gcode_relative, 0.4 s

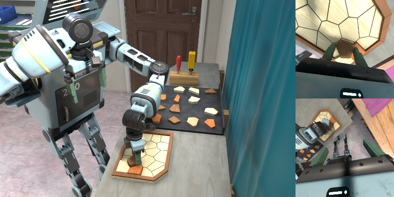R 399 -167 447, 0 0 -100, 0 -100 0, 110. L 447 -20 51, 0 0 -100, 84 -54 0, 55. Base. Camera 998 -584 877, -54 64 -55, 78 63 -3

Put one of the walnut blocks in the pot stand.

T2 G91 G1 X0.7 Y-1.2 Z-8.1 A0.0 B0.0 C0.0 S50.2
